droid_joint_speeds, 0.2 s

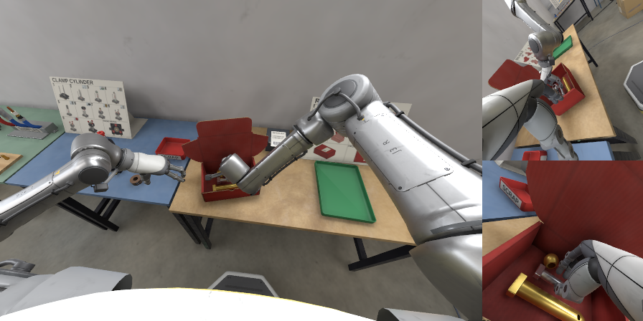R joints 91 14 -123 103 30 -57 129, 556 113 37, 0 0 -100, 97 25 0, 17, tips 16 35 134, 26 69 136, 7 68 134, -11 47 60. L joints -3 68 -7 140 75 -63 -27, 437 320 152, 16 6 -98, -34 94 0, 104, tips 9 10 133, 25 -111 135, 7 -113 135, -11 -43 71. Torso joints 775. Base. Head 6 50. Camera 132 11 670, 64 7 -77, 11 -99 0

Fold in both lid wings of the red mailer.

[0.41, 0.16, 0.09, 0.35, 0.28, 0.00, 0.00, 0.81, -0.005, -0.012, -0.001, 0.000, 0.000, 0.000, 0.000, 0.006, 0.001, 0.000, -0.015, 0.030, 0.02, 0.04, 0.05, 0.03, 0.07, -0.02, 0.03, 0.00, 0.000, 0.000, 0.000, 0.000, 0.000, 0.000, 0.000, 0.000, 0.000, 0.000, 0.000, 0.000, -0.028, 0.000, 0.000, 0.00, 0.00, 0.00]
